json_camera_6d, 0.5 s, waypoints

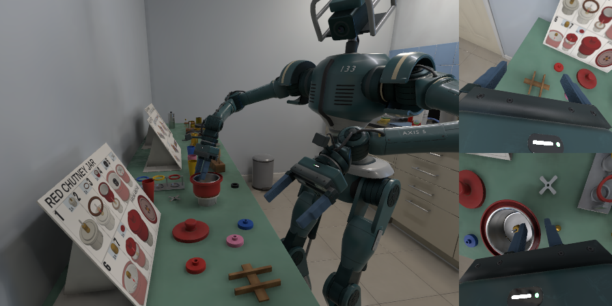R -116 87 1053, -26 97 -2, -57 -14 81, 36. L 116 113 563, -75 64 -15, -39 -25 89, 110. Base. Camera 463, 0 -96 -27
{"right": {"position": [-0.116, 0.087, 1.053], "rotation": [-0.782, -0.224, -0.582, -0.567, -0.135, 0.813], "gripper": 0.036}, "left": {"position": [0.116, 0.113, 0.563], "rotation": [-0.529, -0.726, -0.439, -0.392, -0.249, 0.885], "gripper": 0.110}, "base": [0.000, 0.000, 0.000]}

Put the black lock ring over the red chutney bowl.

{"right": {"position": [-0.113, 0.028, 1.030], "rotation": [-0.707, -0.377, -0.599, -0.593, -0.145, 0.792], "gripper": 0.036}, "left": {"position": [0.116, 0.113, 0.563], "rotation": [-0.529, -0.726, -0.439, -0.392, -0.249, 0.885], "gripper": 0.110}, "base": [0.000, 0.000, 0.000]}
